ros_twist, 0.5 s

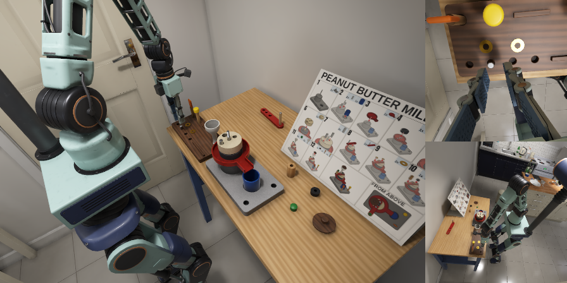R 339 189 89, 0 0 -100, 6 -100 0, 26. Base. Camera 50 -575 640, 36 65 -67, 79 -59 -16

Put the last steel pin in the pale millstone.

twist: {linear: {x: 0.000, y: 0.017, z: -0.018}, angular: {x: 0.00, y: 0.00, z: 0.01}}
gripper: {position: 0.026}
cmd_vel: {linear: {x: 0.000, y: 0.000}, angular: {z: 0.000}}
